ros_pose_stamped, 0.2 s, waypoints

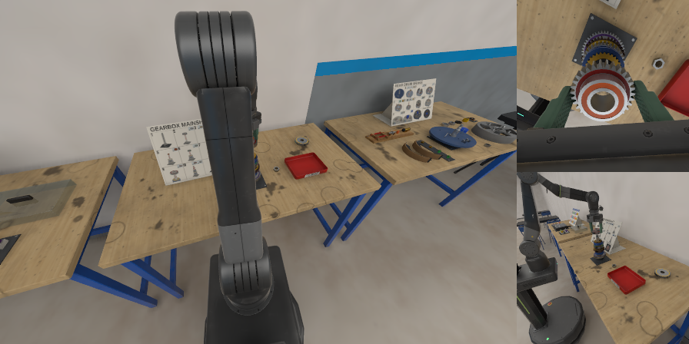R 540 -61 255, 0 0 -100, 65 -76 0, 73. Camera -87 -12 688, 70 -10 -70, -14 -99 0
pose: {position: {x: 0.5399, y: -0.0612, z: 0.2552}, orientation: {x: -0.939, y: -0.344, z: 0.001, w: 0.001}}
gripper: {position: 0.0731}

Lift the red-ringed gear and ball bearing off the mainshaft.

pose: {position: {x: 0.5400, y: -0.0617, z: 0.2576}, orientation: {x: -0.939, y: -0.344, z: 0.001, w: 0.001}}
gripper: {position: 0.0631}
